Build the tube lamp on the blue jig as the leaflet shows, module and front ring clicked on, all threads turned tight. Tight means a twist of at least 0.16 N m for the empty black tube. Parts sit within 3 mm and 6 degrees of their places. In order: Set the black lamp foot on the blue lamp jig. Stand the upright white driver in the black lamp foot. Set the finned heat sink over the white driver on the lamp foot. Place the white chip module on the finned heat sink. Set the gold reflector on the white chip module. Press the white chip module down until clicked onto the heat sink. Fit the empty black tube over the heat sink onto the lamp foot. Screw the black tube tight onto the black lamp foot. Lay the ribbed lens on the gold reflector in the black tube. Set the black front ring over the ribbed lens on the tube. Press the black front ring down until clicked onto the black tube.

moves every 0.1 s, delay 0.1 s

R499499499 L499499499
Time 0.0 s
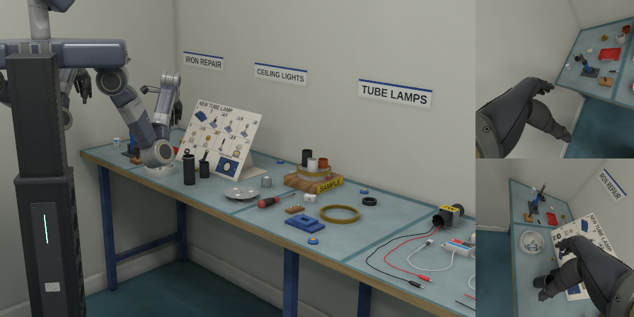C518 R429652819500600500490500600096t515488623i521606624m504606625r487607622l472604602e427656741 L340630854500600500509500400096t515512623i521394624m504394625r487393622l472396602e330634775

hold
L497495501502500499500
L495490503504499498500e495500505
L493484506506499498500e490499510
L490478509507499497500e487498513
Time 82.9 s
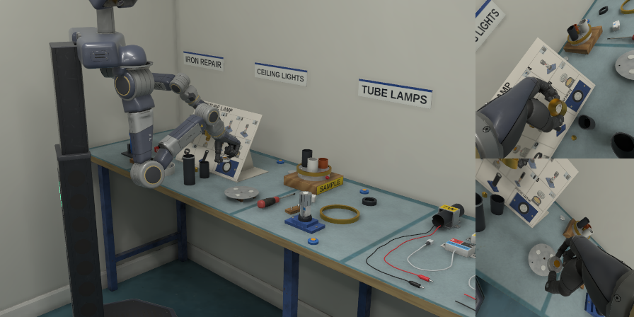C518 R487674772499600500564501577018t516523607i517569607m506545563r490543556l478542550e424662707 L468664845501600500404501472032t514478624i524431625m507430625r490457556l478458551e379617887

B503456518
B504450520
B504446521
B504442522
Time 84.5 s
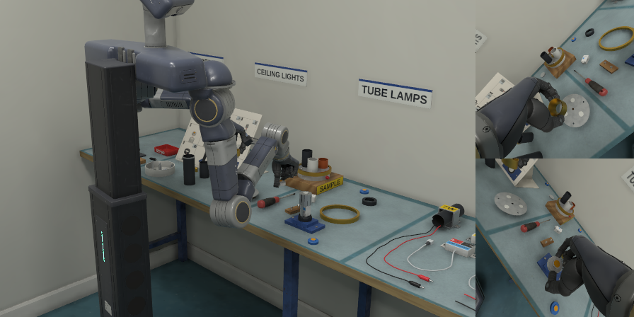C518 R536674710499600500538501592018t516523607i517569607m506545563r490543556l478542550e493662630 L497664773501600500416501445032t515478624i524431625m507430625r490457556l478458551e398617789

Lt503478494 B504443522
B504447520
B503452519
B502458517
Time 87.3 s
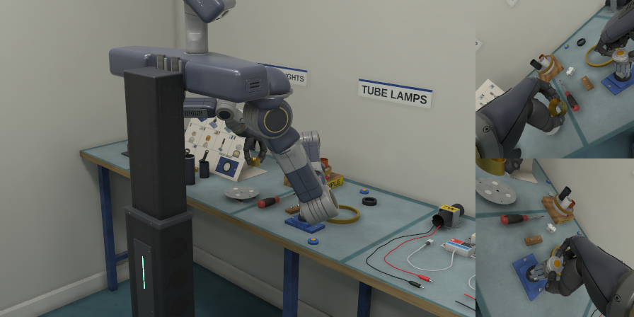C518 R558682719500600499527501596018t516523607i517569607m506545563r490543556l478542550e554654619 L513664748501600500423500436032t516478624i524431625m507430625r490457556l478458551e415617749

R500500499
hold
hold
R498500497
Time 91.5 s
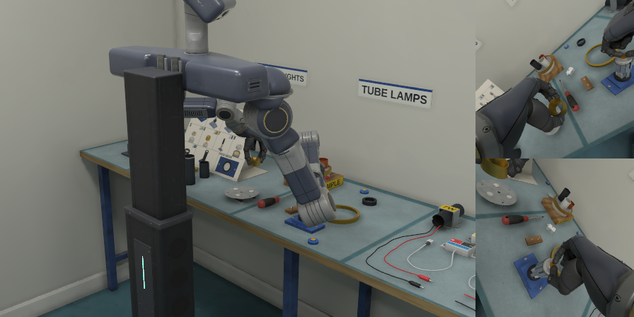C518 R557680717500600500527500596000t518535607i519553608m506543574r490541566l479539559e552655618 L513664748501600500423500436032t516478624i524431626m506431625r490457556l478458551e415617749

R499501499t500503500
R500505499t500505500
R500508499t500505500
R500509498t500502499i500498499
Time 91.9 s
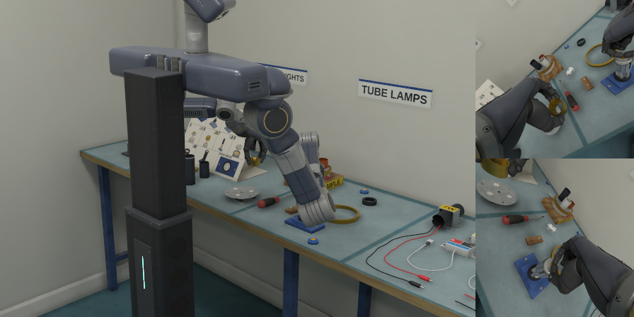C518 R557681718500600501527499596000t518539607i519551608m506543574r490541566l479539559e551655618 L513664748501600500423500436032t516478624i524431626m506431625r490457556l478458551e415617749

R500511498t501505497i501494497m500500498r500500498l500500498
R500513499t502509494i502490494m500500497r500500497
Rt502510495i502490495m500500497l501500497
Rm500500497r500500497
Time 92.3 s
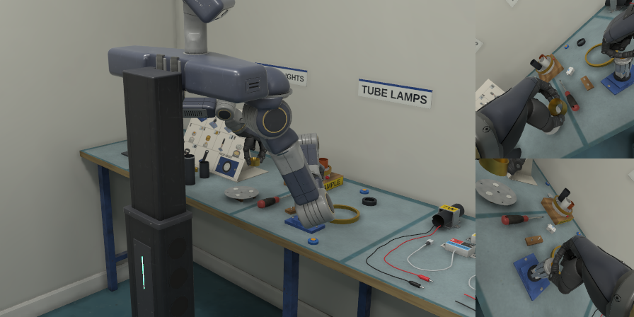C518 R557682718501600502527498596000t517540605i520550606m506543573r490541564l479539558e551655617 L513664748501600500424501436032t516478624i524431626m506431625r490457556l478458551e415617749

Rm500500497r500500497l501500498
Rm500500497l500500498
Rm500500497r500500497l500500498
hold
Rm500500497r500501497l500501498
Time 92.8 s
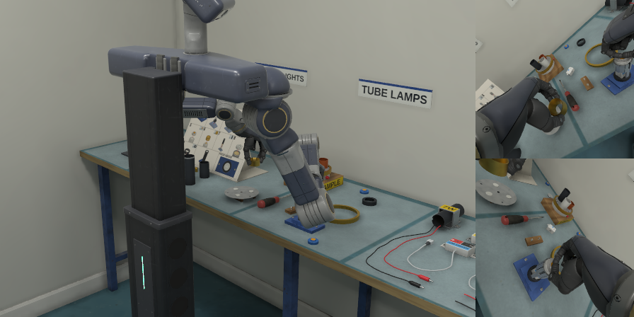C518 R557682718500600502527498596000t517540605i520550606m507544568r490540560l479539555e551655617 L513664748501600500423500436032t516478624i524431626m506431625r490457556l478458551e416617749

R501502496t501507497i501494497m500500499r500500499l500500499 L507500494500503500500
R504487495499501500500t500495504i499508503m500500502r500500502l500500502 L519501485500508500500
R515478489501503500500t497480506i496524505m500500504r499499507l500499504 L532502476500516500500
R529480477501506500500t496476506i495530505m500500506 L540503469500525500500e536492514
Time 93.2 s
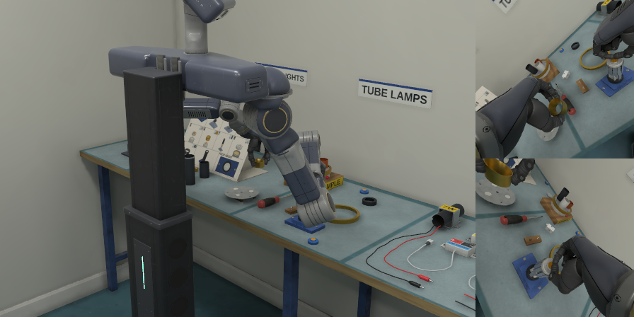C518 R558680717500600501527499596000t517540605i520551607m507544567r491540559l479540554e552655618 L517664746501600500420500440032t516478624i524431626m506431625r490457556l478458551e419617750

R541488467500509500500t498480503m500500506 L543504465500530500500
R549492462500511500500t500488500r500500502l500500502e499501480 L542504466501532500500t501479494i498512497
R553493460500513500500e501500481 L542504467500533500500
R555493459499515500500e501499484 L543505467500532499500
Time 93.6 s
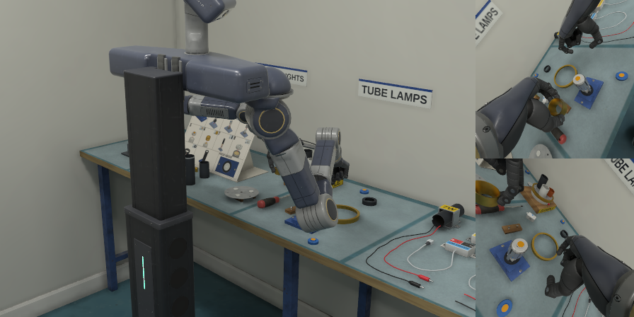C518 R575674705500600502539498592031t515516611i515580612m507543574r490540565l478539558e551656610 L535666732500600500402500479032t516478624i524431626m506431625r490457556l478458551e436613756

R554494460499516500500l501500501e503497488 L541506470500528499500
R554494460499517500500 L535508474500522499500
R554494460499518500500 L524511481500514499500
R553494460499518500500 L510515490500507499500
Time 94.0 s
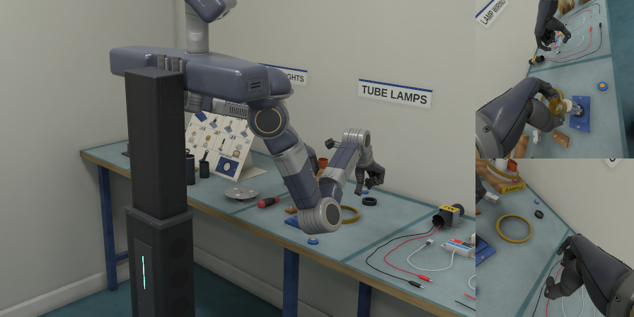C518 R602671685500600501563499578034t515513611i515581612m507543574r490540566l479539559e552655604 L555670718500600500403500523032t516478624i524431626m506431625r490457556l478458551e457610756

R552494460500518500500 L501513497
R553494461500517500500e517489491 L499506500
R553494461499516499500e520486491 L499501500500500500500
R554494460499516499500e521485494
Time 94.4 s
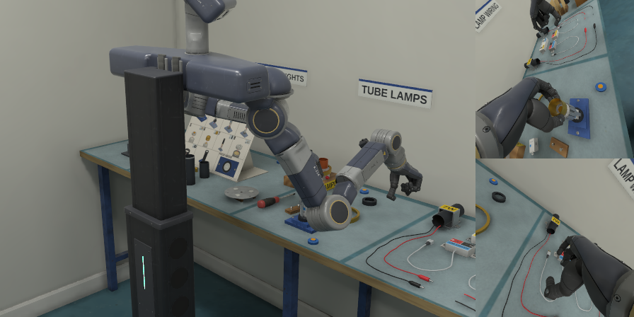C518 R627669668499600500581500558034t515513611i515581612m507543574r490540566l479539559e557652601 L556674717500600500404500527032t516478624i524431626m506431625r490457556l478458551e460613755

R553494461500514500500e521483495
R552494461500513500500e522481496
R545494465500510499500e520481497
R535495474500507499500
